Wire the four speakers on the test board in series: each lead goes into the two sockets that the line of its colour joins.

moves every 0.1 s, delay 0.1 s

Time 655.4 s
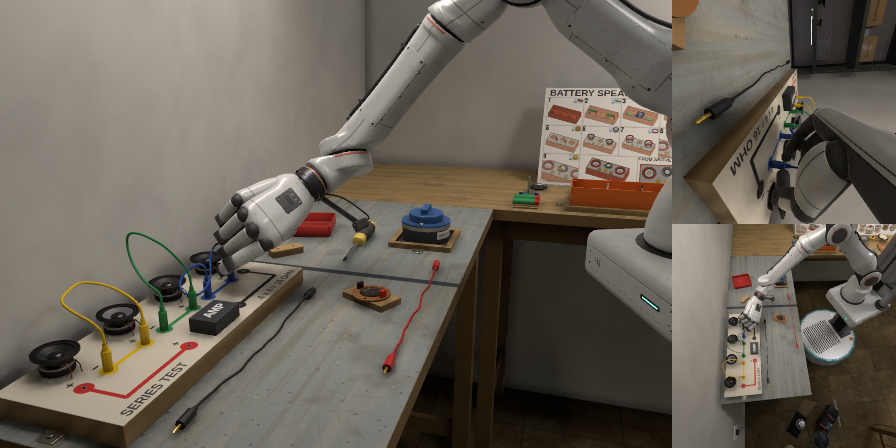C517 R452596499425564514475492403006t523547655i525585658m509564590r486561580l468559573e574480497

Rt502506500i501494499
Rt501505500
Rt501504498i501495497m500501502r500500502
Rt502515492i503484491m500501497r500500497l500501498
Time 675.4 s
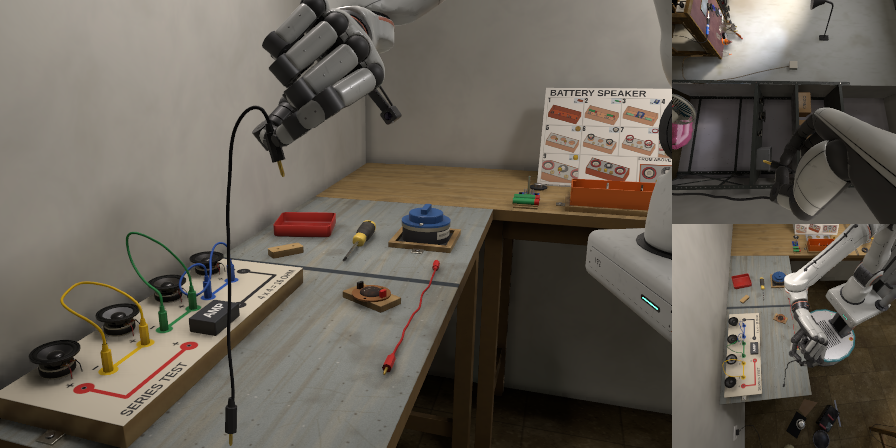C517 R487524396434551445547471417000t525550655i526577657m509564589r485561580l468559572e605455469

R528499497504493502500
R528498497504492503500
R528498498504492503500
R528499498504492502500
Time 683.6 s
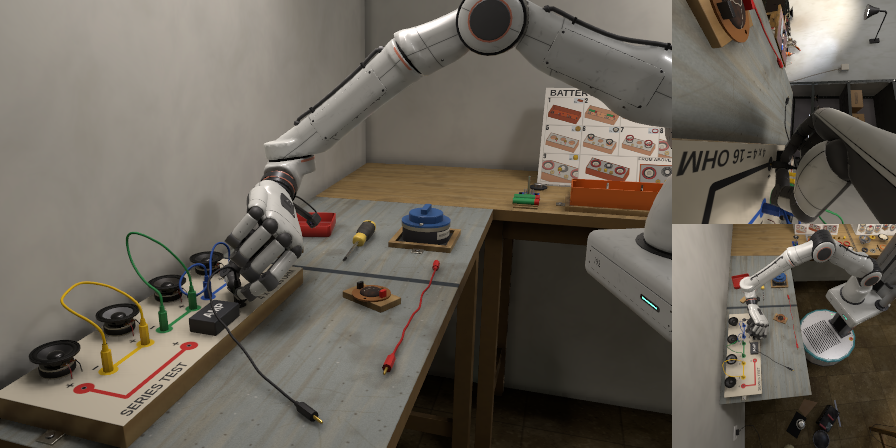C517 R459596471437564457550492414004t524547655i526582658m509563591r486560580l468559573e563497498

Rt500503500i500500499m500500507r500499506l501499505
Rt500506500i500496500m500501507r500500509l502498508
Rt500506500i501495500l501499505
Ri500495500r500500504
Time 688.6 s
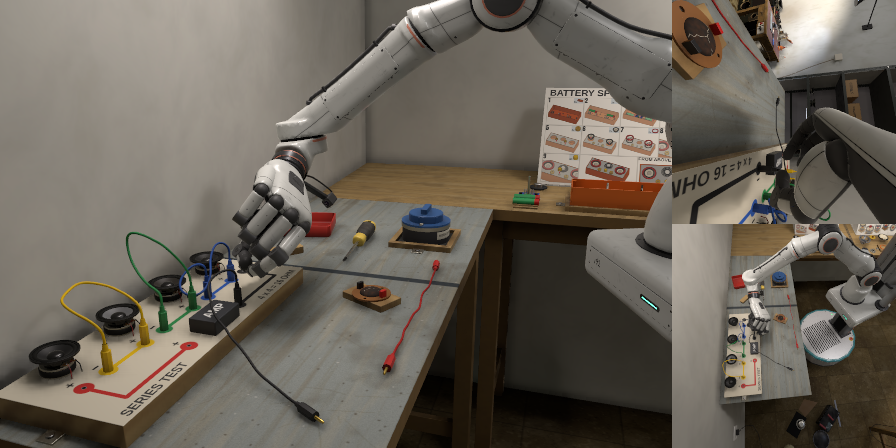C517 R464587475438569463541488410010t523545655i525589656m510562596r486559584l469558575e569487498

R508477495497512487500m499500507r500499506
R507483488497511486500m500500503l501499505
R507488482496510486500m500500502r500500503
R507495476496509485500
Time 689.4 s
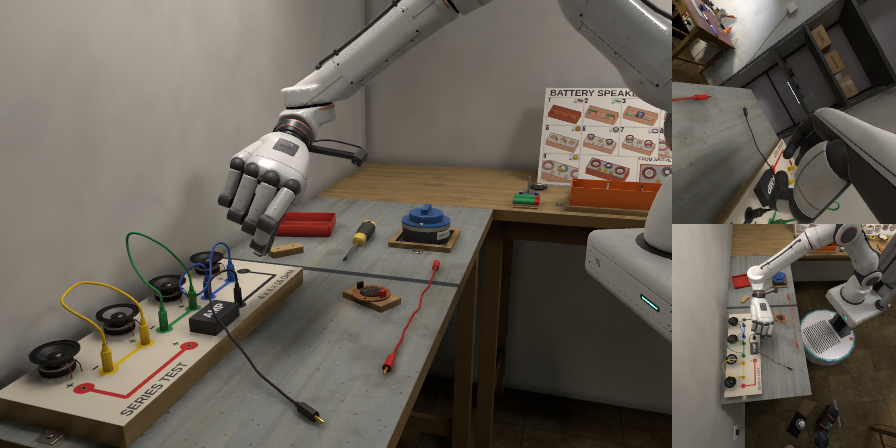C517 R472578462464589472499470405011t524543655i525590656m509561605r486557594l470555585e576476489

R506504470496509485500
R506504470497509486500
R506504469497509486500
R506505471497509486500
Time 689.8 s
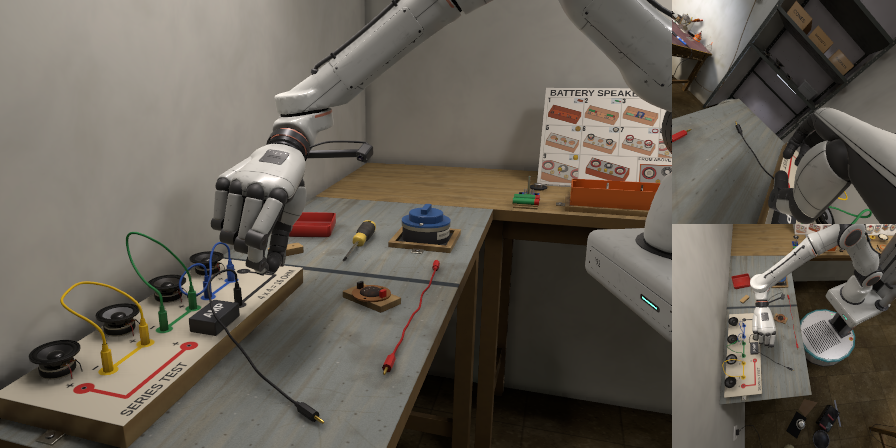C517 R475580448482594472479468408011t524544655i525590656m509561605r486557594l470555585e575475483

R506506472496510485500
R506507472496510486500
R505509474497509486500
R505511475498510486500
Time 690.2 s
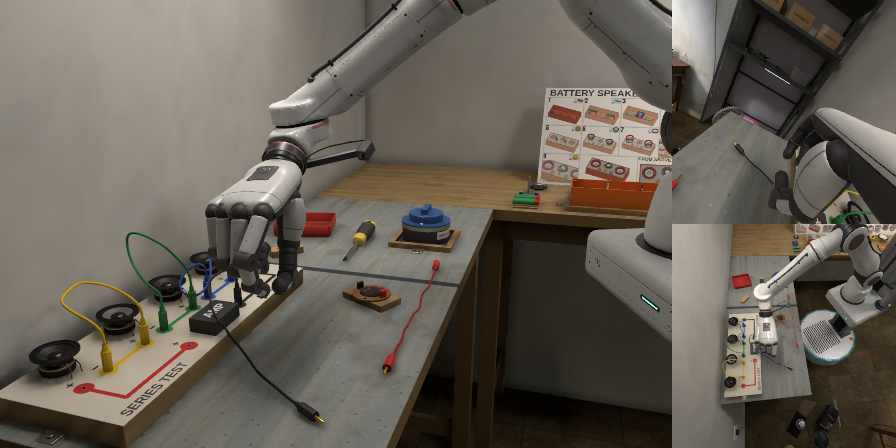C517 R479583435500595469458471414011t524544655i525590656m509561605r486557594l470555585e574476478

R505513477498510486500
R505515479497510486500
R503517481498511486500
R504518483498510487500
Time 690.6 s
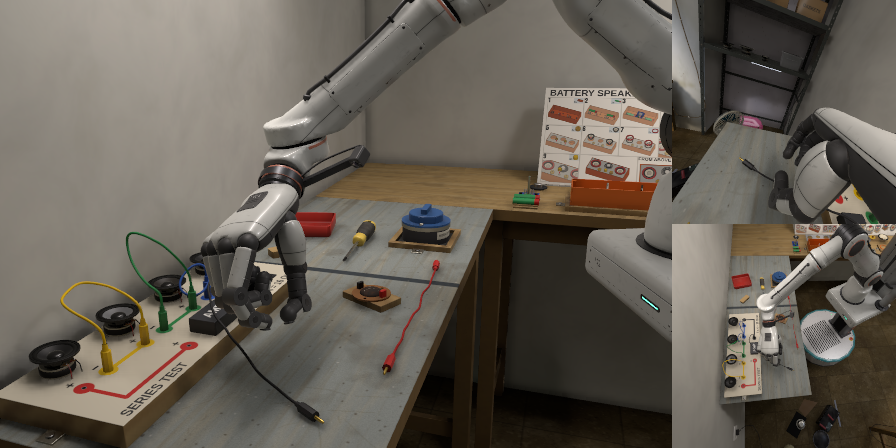C517 R482589424516592464440480422011t524544655i525590656m509561605r486557594l470555585e571479474

R504516486498509489500
R503513490499507492500
R502508493500505495500
R501503497500503497500
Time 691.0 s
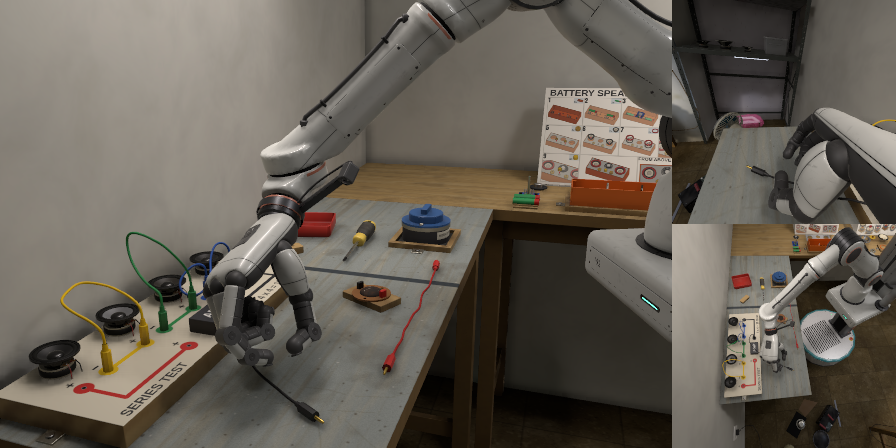C517 R483597418528587459428491432011t524544655i525590656m509561605r486557594l470555585e568482471

hold
R501499501
hold
R501500499
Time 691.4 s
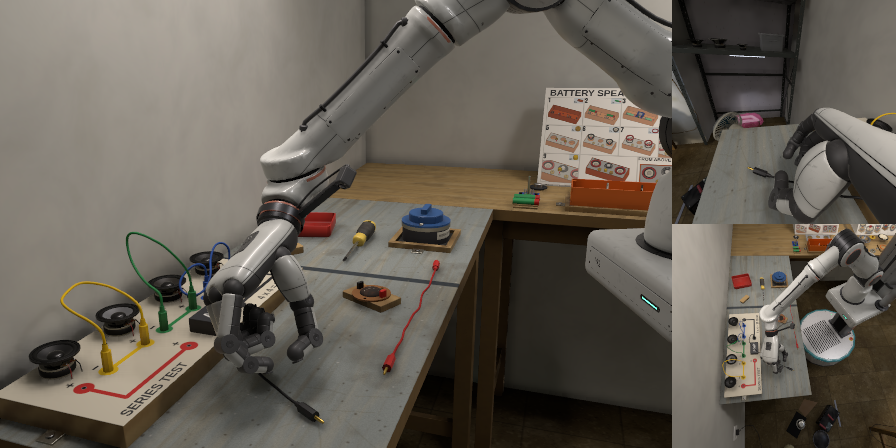C517 R484598417529586459426493434011t524544655i525590656m509561605r486557594l470555585e567483471

R504503495
R509508490
R512513486500500501500
R512515485
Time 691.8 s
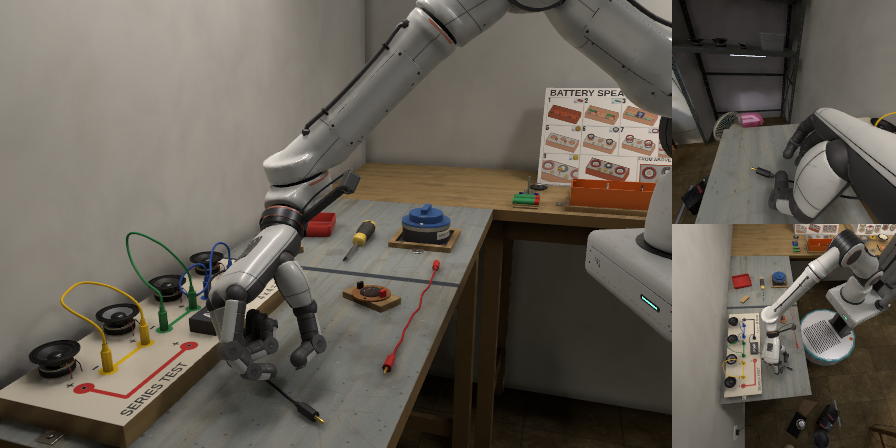C517 R485600414529586459426493433011t524544655i525590656m509561605r486557594l470555585e568483470

R510514489
R505512494
R503512498
R502511500
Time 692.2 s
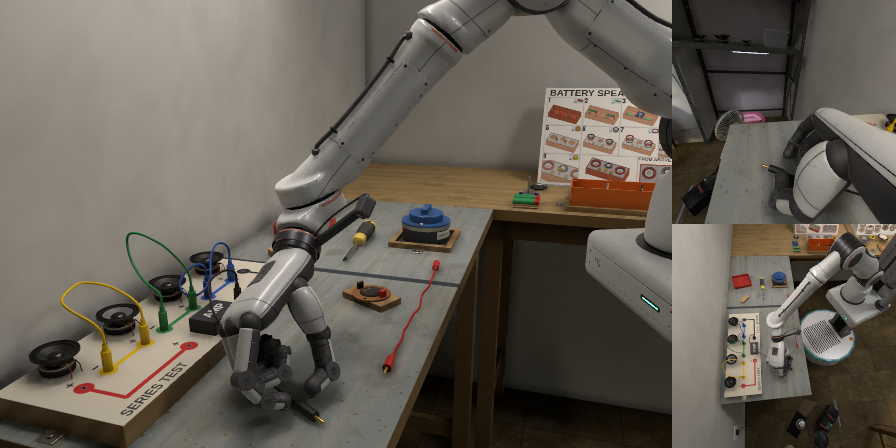C517 R489606409529587459426493433011t524544655i525590656m509561605r486557594l470555585e567484467

R501505501
hold
R501501500
hold
Rt498502501i500497500
Rt499504500i501495500
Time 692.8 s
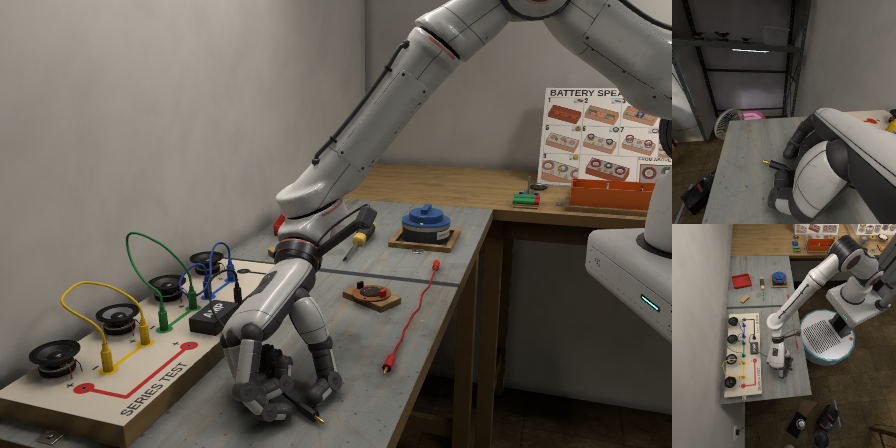C517 R489609409529587459426493434011t526544654i525590656m509561605r486557594l470555585e566486467

hold
Ri501495500
Rt499502501i500495500
Rt499502501i500495500
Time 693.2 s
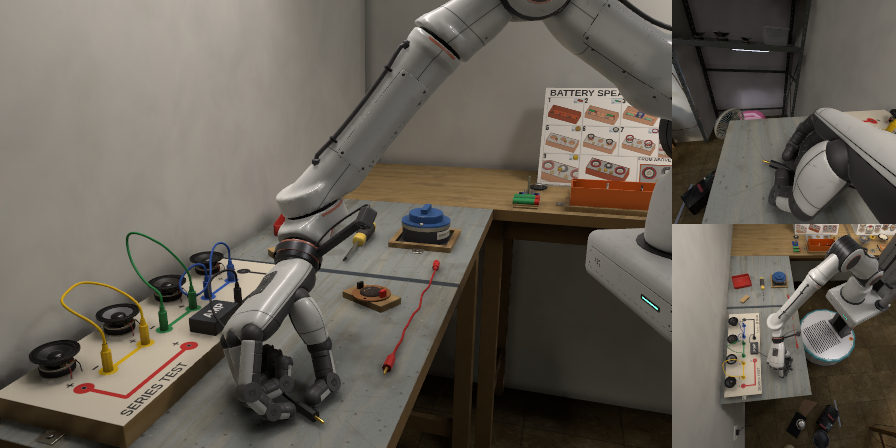C517 R489609409529587459426493434005t526547654i526585657m509561605r486557594l470555585e566486467

Rt499503501i500495500
Rt498504500i500495500
Ri500495500
Rt498499500i500499499
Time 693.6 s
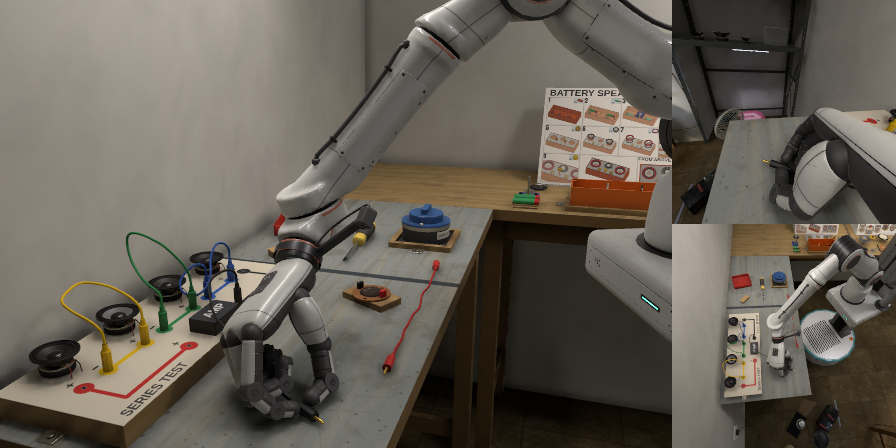C517 R489609409529587459426493434000t526549654i526580657m509561605r486557594l470555585e566486467

Rt499502499i501497498m500501499r500500499l500500499
Rt499504499i501495498m500500496r500500496l501500496
Ri501495498m500500495
R501497500m500500495r500500496l501501496
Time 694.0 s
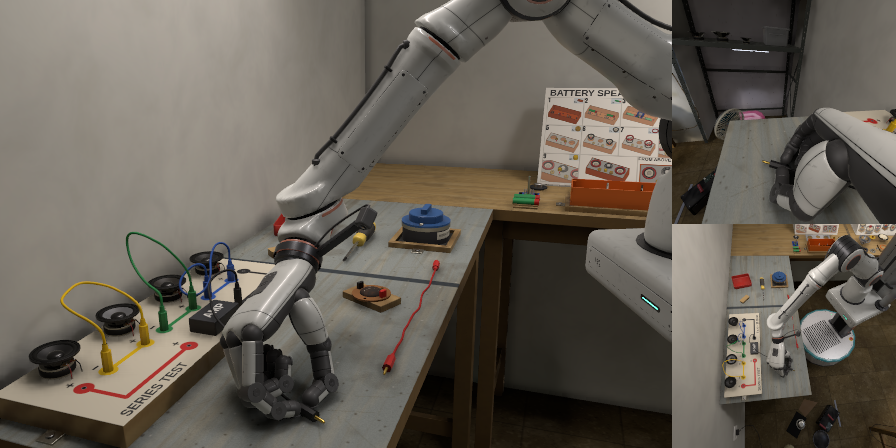C517 R489609409529587459426493434000t526550654i526578657m509562604r486557592l470555583e566486467

R501493500m500500495r500500496l501501496
R501490500m500500496r500500496
R501489500t500503499i500498499m500500496r499501496l500501497
R501490501m500501498
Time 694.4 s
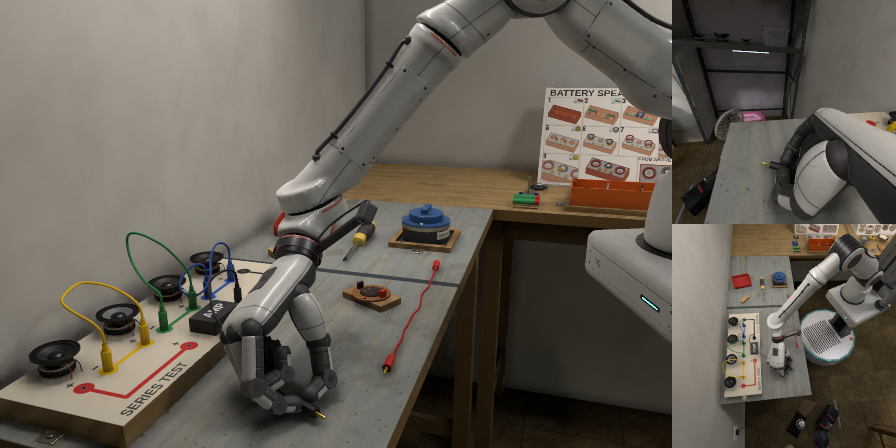C517 R489607409528587459426493434000t524550655i527577657m509562597r486557587l470556578e567484467

R501490501m500501500r499502499l500501500
hold
R500497500
hold
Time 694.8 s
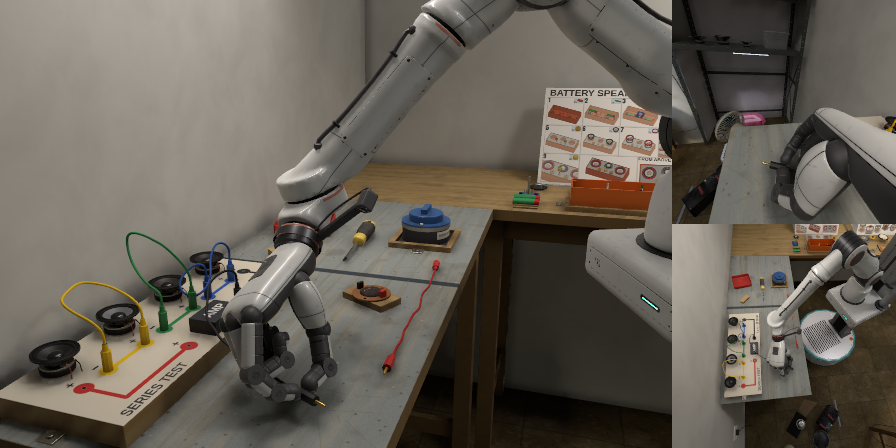C517 R489603409528587459426493434000t524550655i526578657m509563596r486559585l470557577e568482467

hold
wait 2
R501500501m500500501r500500501
hold
hold
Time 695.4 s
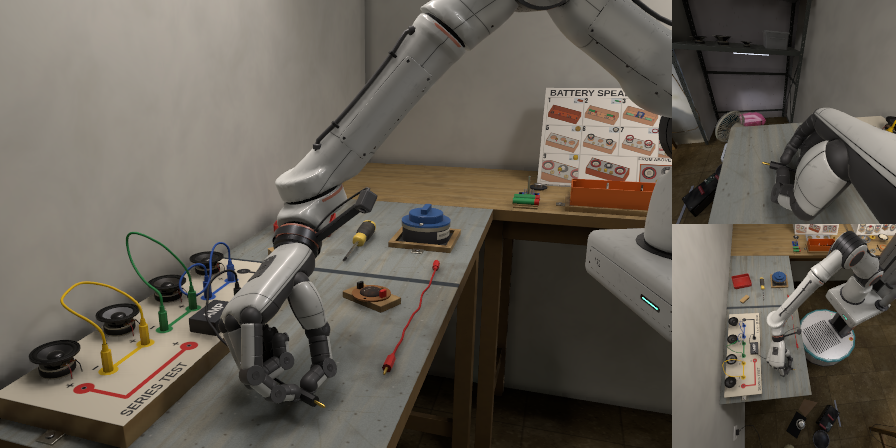C517 R489604409529587459426493434000t524550655i526578657m509563596r486559585l470557577e568483467

hold
R500495504500498503500t501504498i501496498m500500499r500500499
R499490509500496506500m500500497r500501498l500500498
R498484514501494509500i501495498m500501496r500501497l500501497
R497480517501492511500r500501497
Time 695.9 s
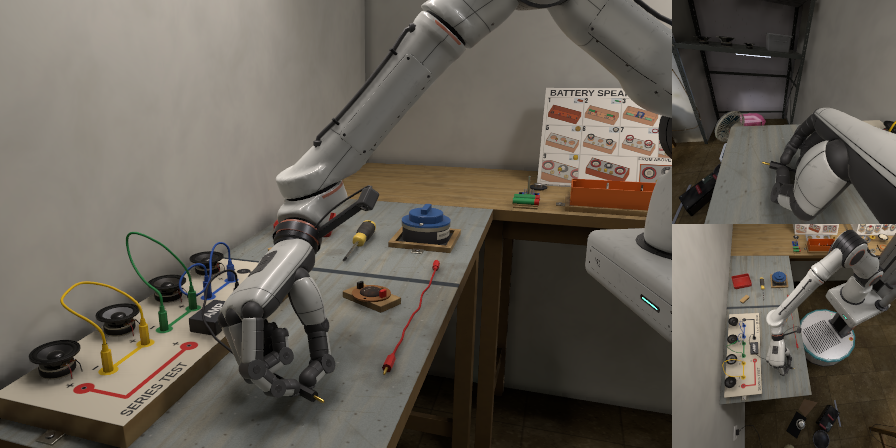C517 R489602411526588460428490431000t525551655i526578657m509563595r486559585l470557577e569482468

R495477519501490513500m500501497r500501497l500501498
R496478521501490514500t500505498
R495478524501490515500t500506498i501494497m500500498r499501498l500501498
R495480525502490515500t500507497r499501498
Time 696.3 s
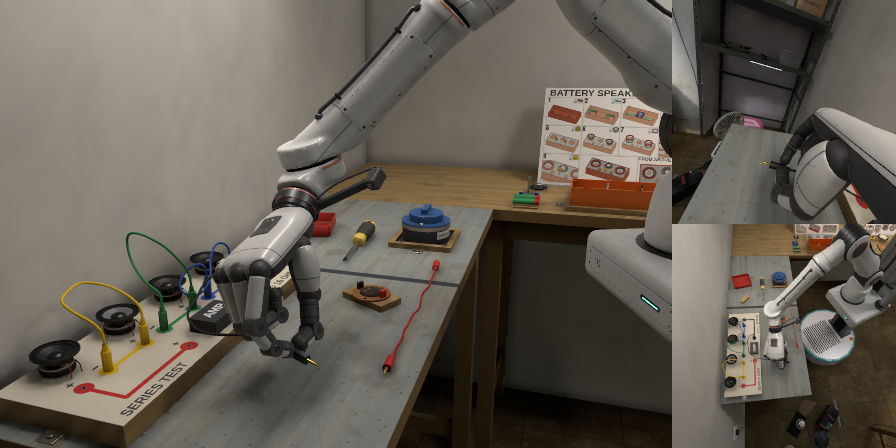C517 R486593419513592464441478422000t525550655i527577657m509564591r486560582l469559574e572477472

R494482526503490515500t501508497i501493496m500500499
R494485526502490514500t501509496i501492495
R493487529502491514500i502491495m500500499
R493489530503491515500
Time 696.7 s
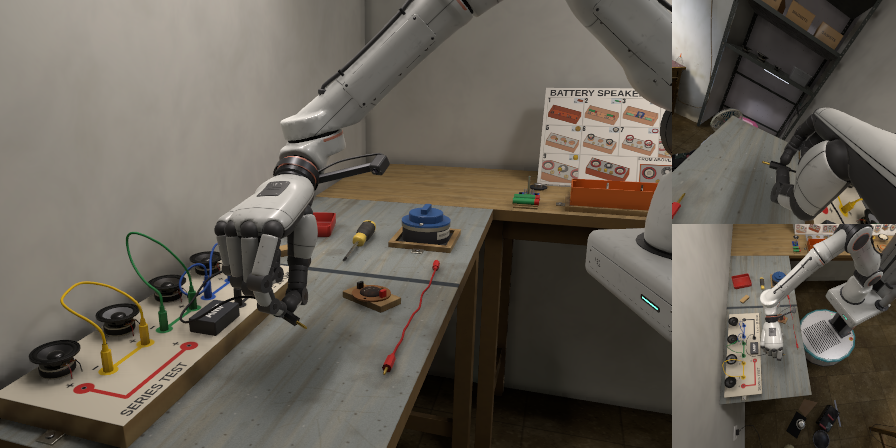C517 R482585431496594467460469414000t524551655i526577657m509564590r485561580l468559573e575474477

R493490531503491515500r500501499
R493491531503491515500
R492492532504491515500
R493493532504491515500
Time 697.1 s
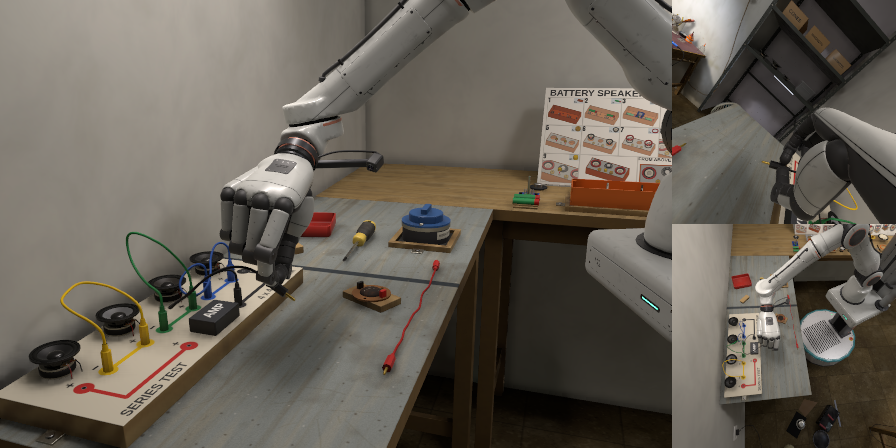C517 R477581444478593470480465408000t525551655i527577657m509564589r485561580l468559572e577474482

R493494532504492515500
R492495533504492515500
R491495534505492515500t501508497i501492496
R491496535505492515500t501509496i501491495
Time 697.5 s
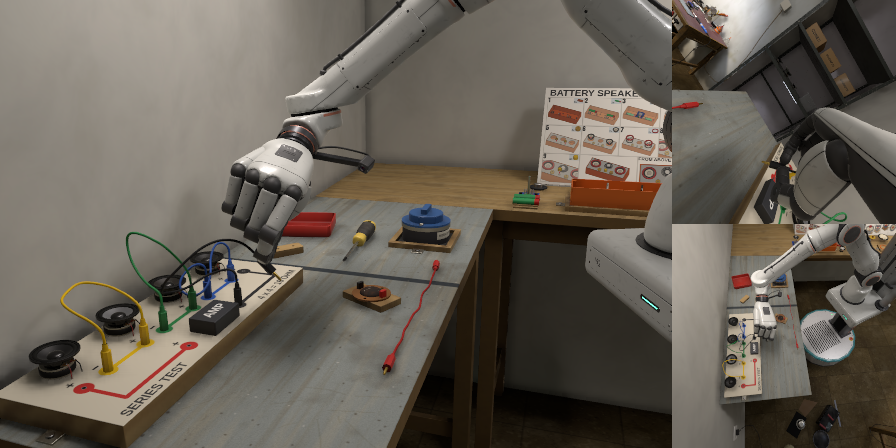C517 R472578459460587471501468405000t525551655i527577657m509564589r485561579l468559572e576475488

R492497535505492515500t501508497i501492496
R491499536505492515500t501509496i501491495
R490500537505493515500
R489502538505493515500
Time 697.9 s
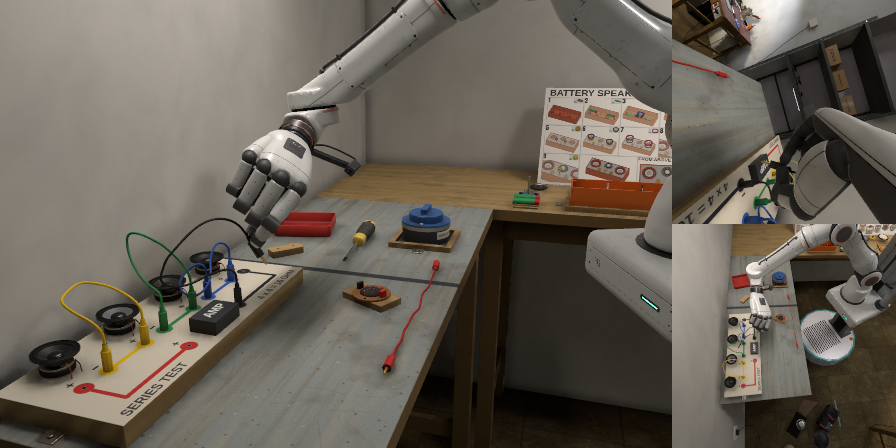C517 R466576474444577470520478405000t525551655i527577657m509564589r485561579l468559572e575478495

R489504537504494513500
R490507535504495511500i501492495
R491511531503497508500i501491495
R491514529502498505500
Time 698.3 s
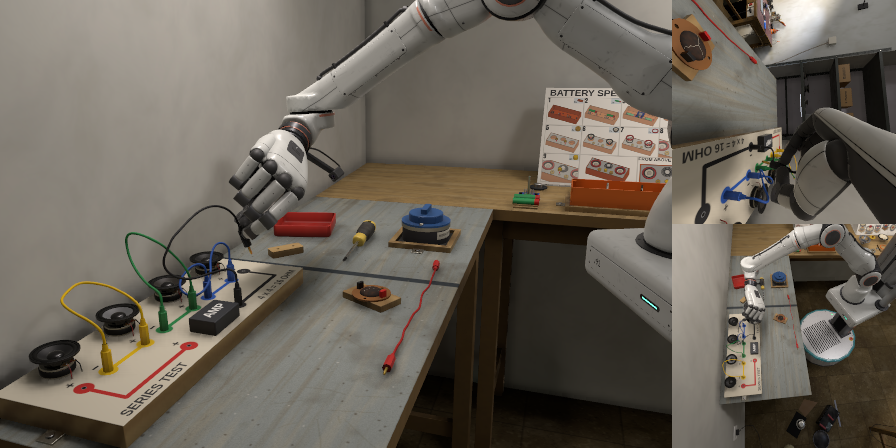C517 R460578490432566468533488406000t524551655i526577657m509564589r485561579l468559572e572486503

R492516526i502491495
R492517525t500507497i501493496
R494515521
R496512515501501501500t500505498i501495497m500501499
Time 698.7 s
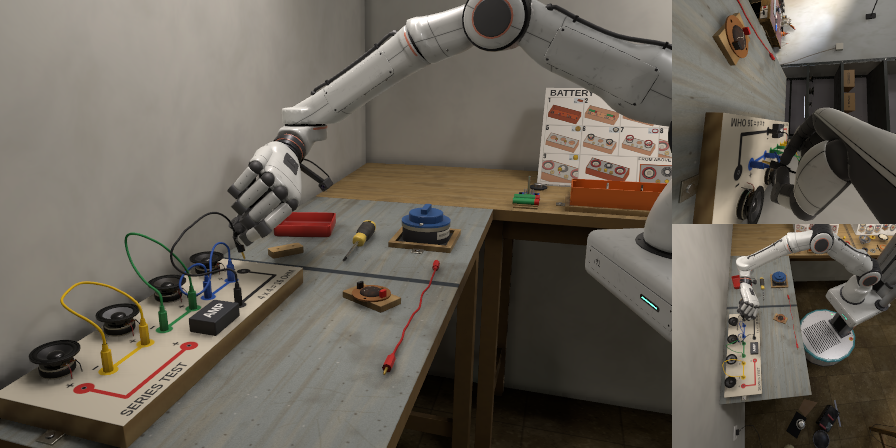C517 R456585503430564467535491407000t524551655i526577657m509564589r485561579l468559572e568498510

R498506508t501504498m500501500
hold
Rm500499501r500500501
Ri501496498
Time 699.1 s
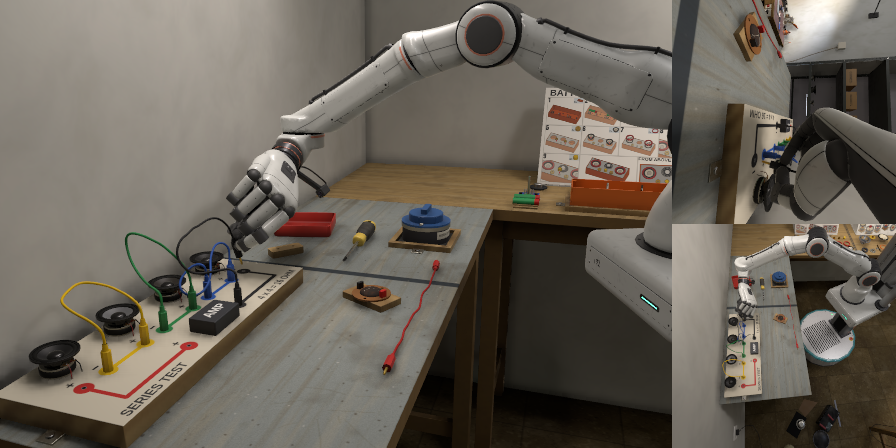C517 R455589507430564468535492407000t525550655i526577657m509564589r485561579l468559572e567503512

hold
hold
R500499499
hold
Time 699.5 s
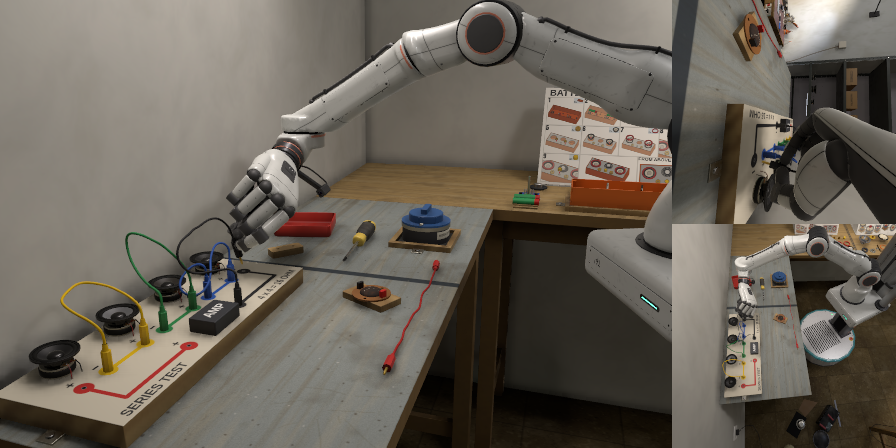C517 R455589507430564468535492407000t525550655i526577657m509563590r486561580l468559572e567502512

R501499499
hold
R501498499
hold
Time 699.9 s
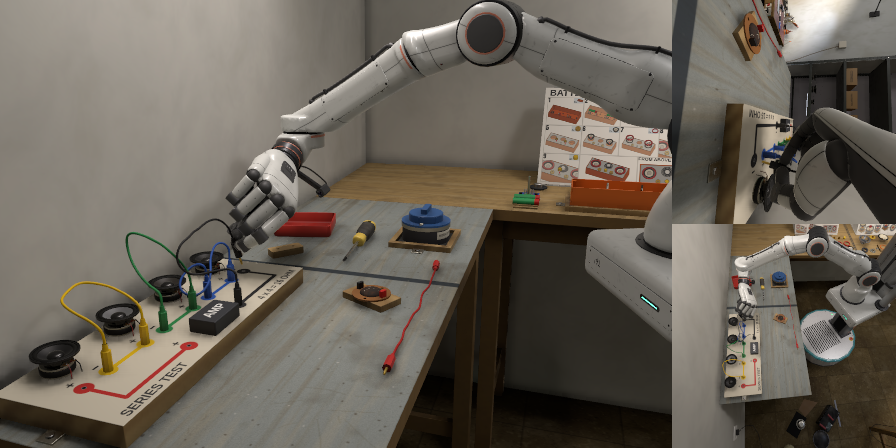C517 R454589507430564468535492407000t525550655i526577657m509563590r486561580l468559572e567502512

hold
hold
hold
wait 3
R501505500
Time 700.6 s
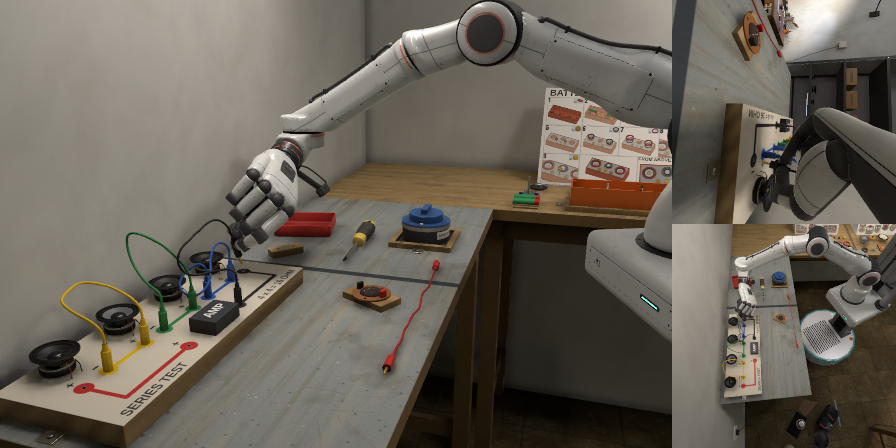C517 R454588507430564468535492407000t525550655i526577657m509563590r486561580l468559572e567502512

R501510500
R501509500
R501503500
R502501500
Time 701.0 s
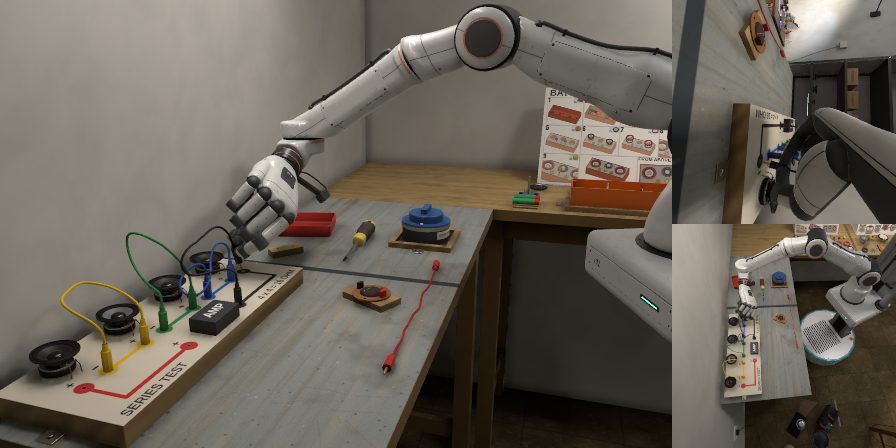C517 R454592507430564468535492407000t525550655i526577657m509563590r486561580l468559572e566504512

hold
R502500501
R502500502
R504501501
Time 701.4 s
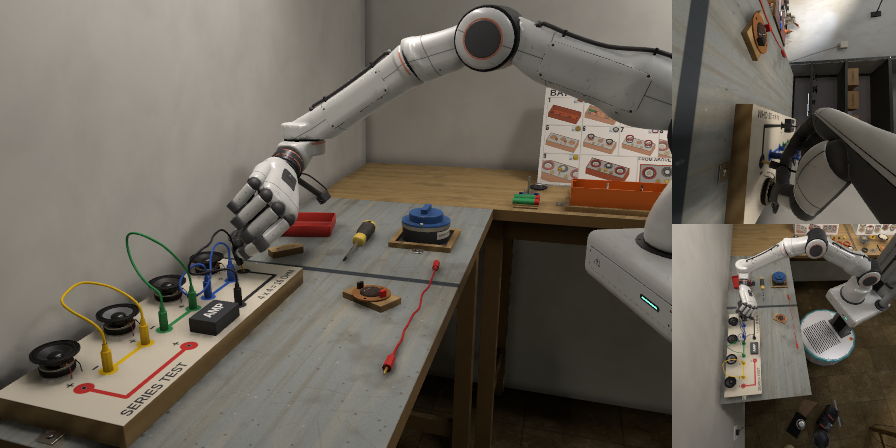C517 R455592507430564468535492407000t525550655i526577657m509563590r486561580l468559572e566504513

R506501500
R506501500
R506502501t500505498i501494497
R504501500t500506497i501493496r500500499
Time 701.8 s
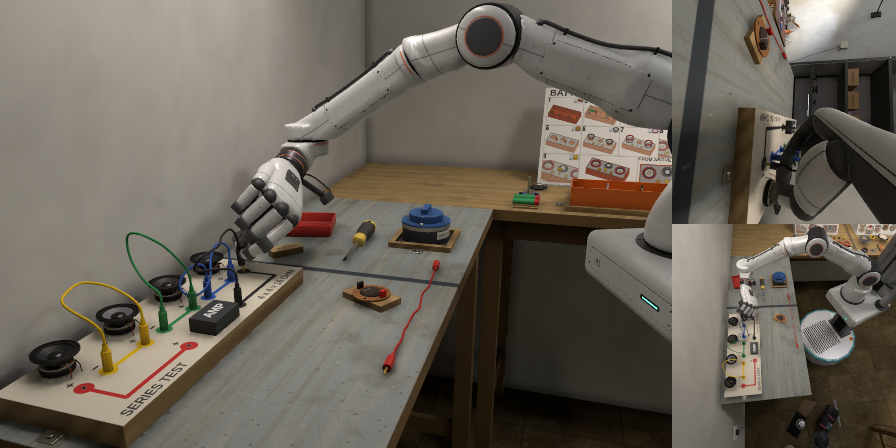C517 R456593508430564469535492407000t524550655i526577657m509563590r486561580l468559572e567503513

Rt501507497m500501500
R501499499
Rt501504498i501495497
hold
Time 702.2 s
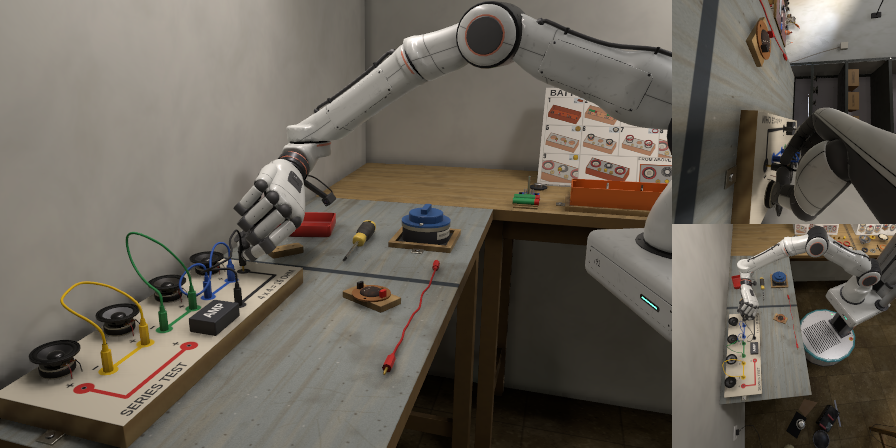C517 R457593508430564469535492407000t524550655i526577657m509564589r486561580l468559572e567503513

hold
hold
hold
hold
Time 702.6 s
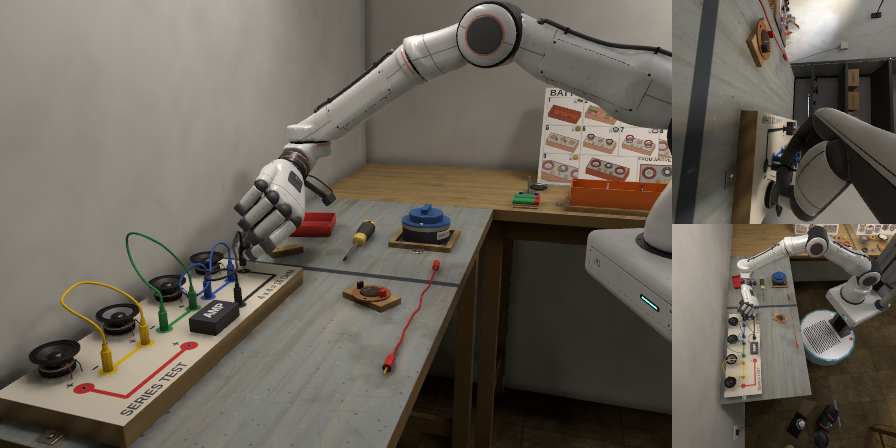C517 R457593508430564469535492407000t524550655i526577657m509564589r486561580l468559572e567503513

hold
Rt501506498i501494497m500499502r500500501l501499501
Rt502511496i502490494r500499502l501499502
Rt502515493i503486491r500499501
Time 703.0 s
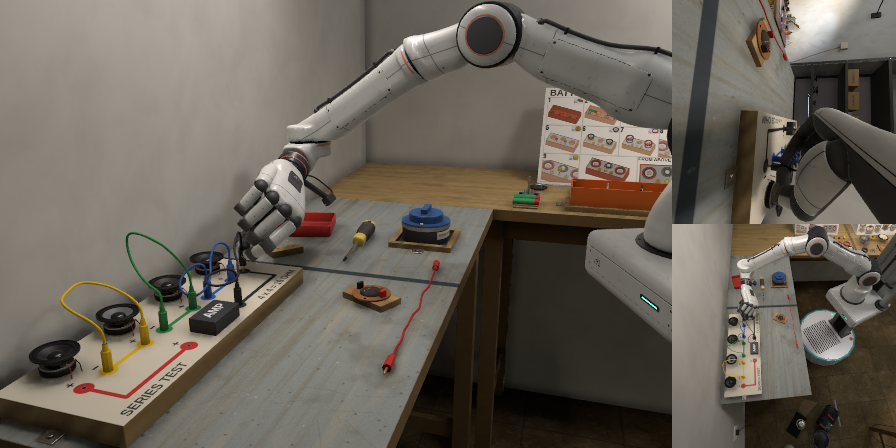C517 R457593508430564468535492407000t524550655i526577657m509564590r486561580l469559572e567503513

Rm500500499r500500499l501500500
R501501499t502515493i503485491
R501503499m500501498l500501499
R501505499t503517492i504484490r499501499l500501499
R501506499t503520491i504481488
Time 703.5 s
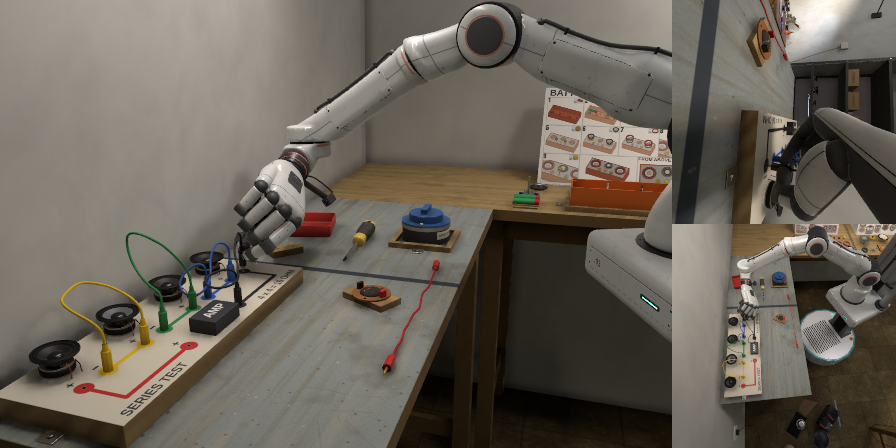C517 R457594508430564469535492407000t524550655i526577657m509563590r486560580l469559573e567503513

R501505499t504523489i505478486
R502505498t504526486i505476483r500500499
Rt505528484i506473480
Rt506531482i507470478
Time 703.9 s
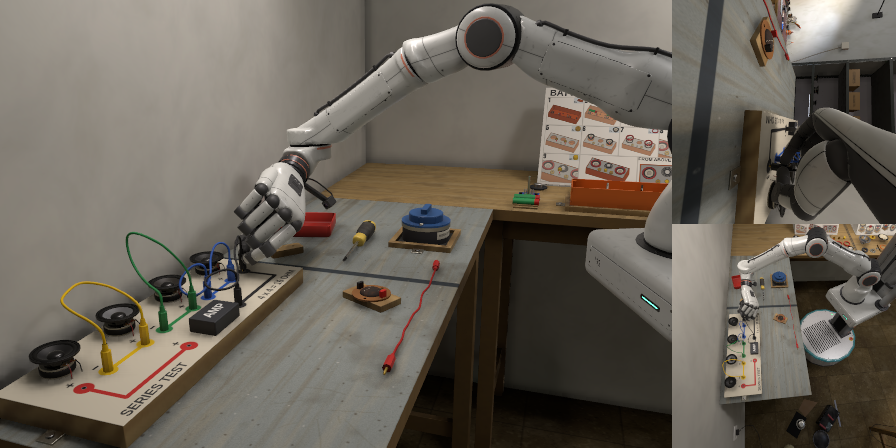C517 R457595508429563469535492407000t523551655i526577657m509564589r485561580l469559572e567504513

hold
R502503499
hold
R501502499t505524488i505477484
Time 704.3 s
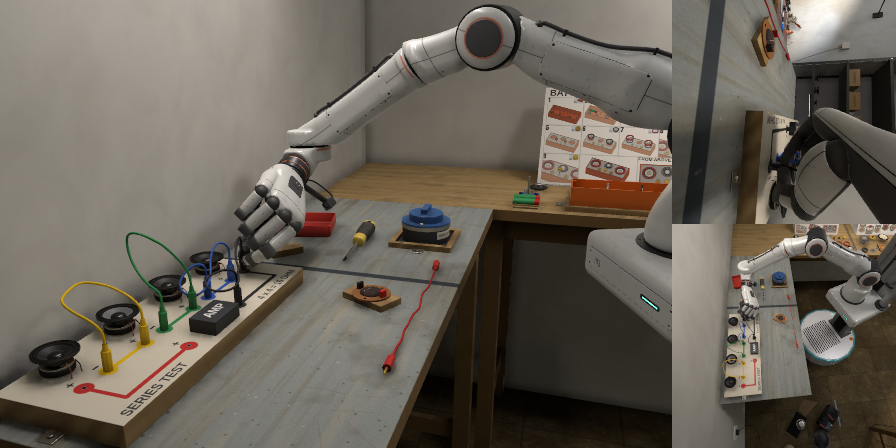C517 R457596508429564469535492407000t522551655i526577658m509564589r486561579l469559572e566504513

R501500499t502508496i502491495
R501498499t500499500i500501500
R500498499t500498500
R499498500t500497500i500502500
R498498500t500497500i500503500
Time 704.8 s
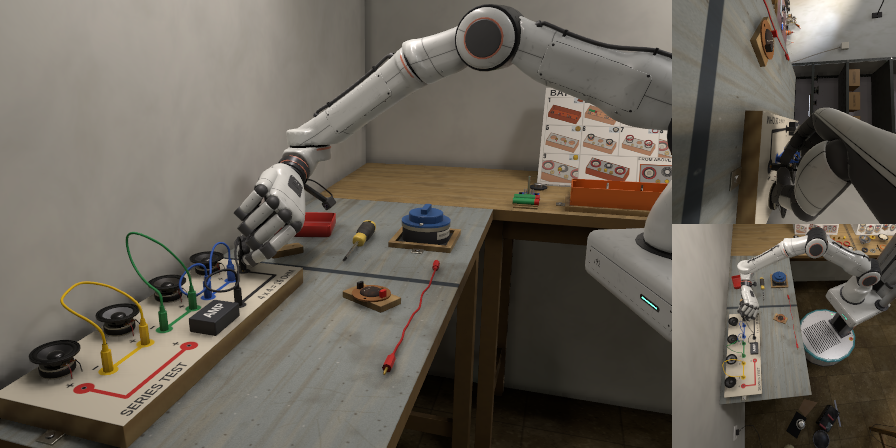C517 R457596508430564468535492407000t523550655i526578658m509564589r486561579l469559572e566504513

R498499500t500496500i499506500m500499502r500499502l500499502
R499499499t501498500i499507499m500499508
Rt502501500i499505499m500497511r500497508l501497507
Rt501503500i499501499m499498511r500498506l501499504
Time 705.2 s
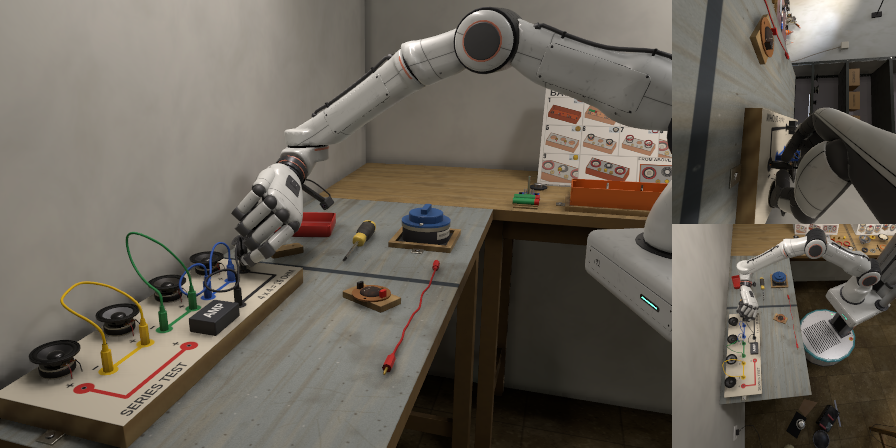C517 R456595508430564468535492407007t523546655i525585657m509563594r486560581l468558574e566505513

R501499500i500499500m499500508l501498507
Rm500500503r500498505l501499506
Rm500501503
Rt500504500i500495500r500500506l501500503
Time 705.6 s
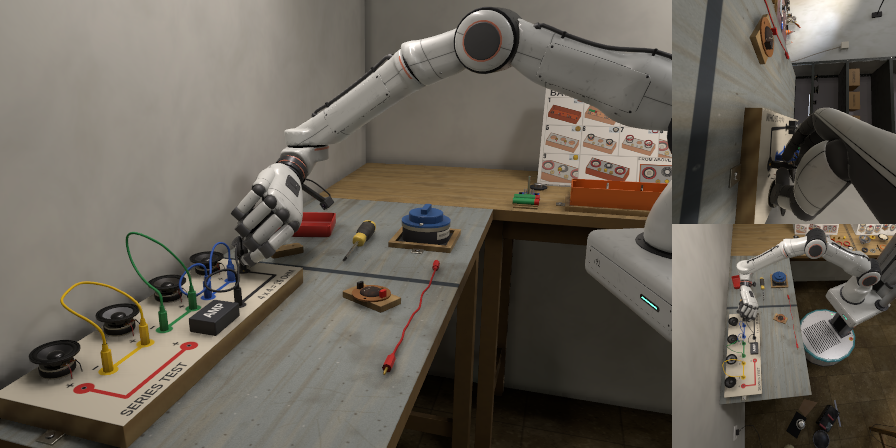C517 R456595508430564468535492407003t524549655i525585657m509561603r486557589l469556582e566505513

Ri500495500
Rt501504500i501494500
Rt500499499i500499499
Rt502510494i502489493m500500499r500500498l501500499
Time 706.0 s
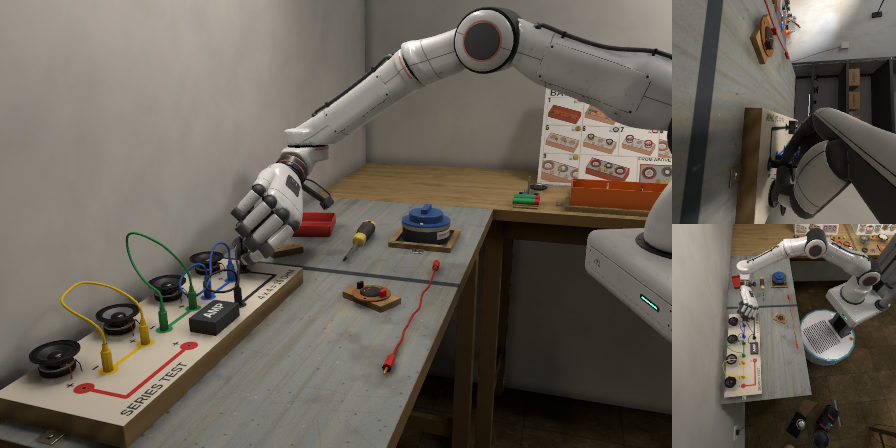C517 R456595508430564468535492407000t524551655i526582658m509562605r486557594l470556584e566505513

Rt503522487i504479486m500500496r500500496l501500496
Rt504530482i506472481m500500495r500500496
Rm500500495r500500496l501501496
Rt505529483m500500496r500500496l501501496
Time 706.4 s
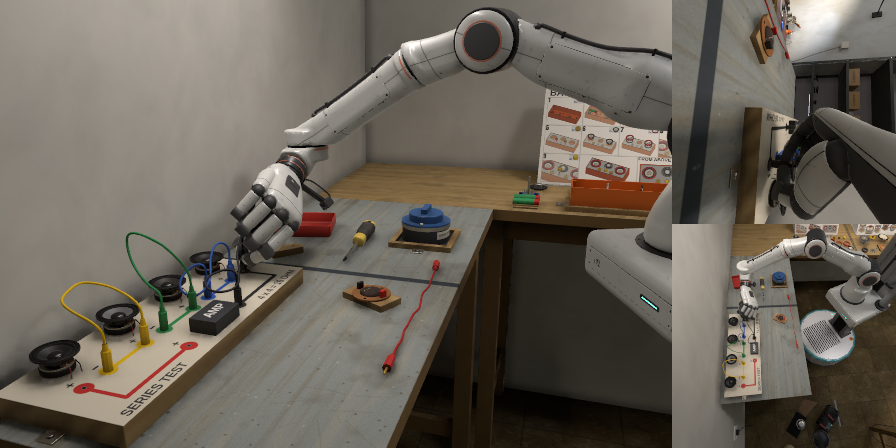C517 R456595508430564468535492407000t524553654i527579655m509562600r486557590l470556581e566505513

Rt505529483i505474483m500500496r500501496
Rm500500496r500501496l500501497
R501499499m500500496r500501496l500501497
R501501499m500500496r500501496l500501497
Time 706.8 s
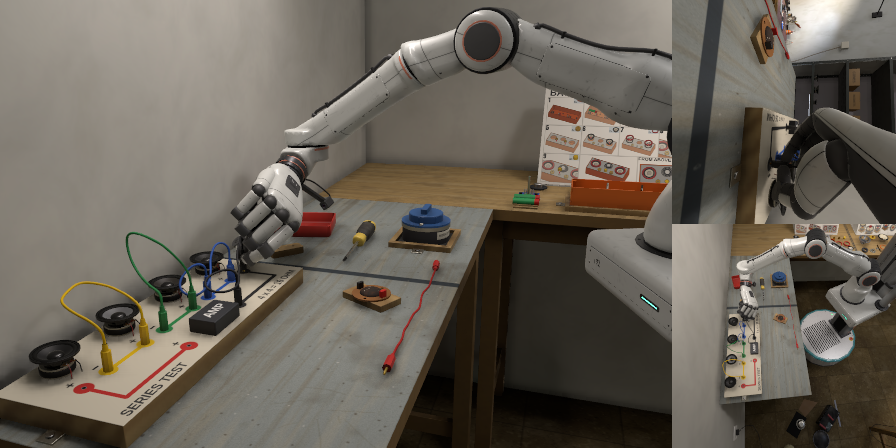C517 R456595508430564469535492407000t524553654i526579655m509562595r486558585l470558577e566505513

R501503499m500500496r499501496l500501497
R501505498
R501507498m500501497r499502498l500501498
R501509497
